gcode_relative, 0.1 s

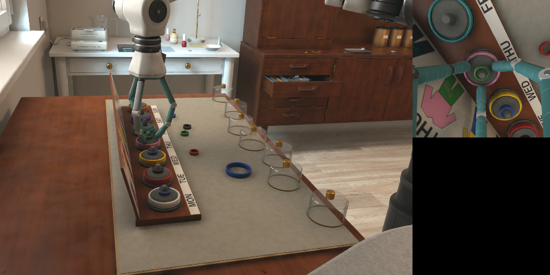R 647 -382 56, 0 0 -100, -20 98 0, 37, tips 0 -25 199, 22 13 200, -22 13 199. Base. Camera 1024 429 438, -52 -76 -40, -84 54 6

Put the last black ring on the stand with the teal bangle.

G91 G1 X-6.5 Y-3.2 Z9.0 A0.1 B0.1 C-1.0 S37.4
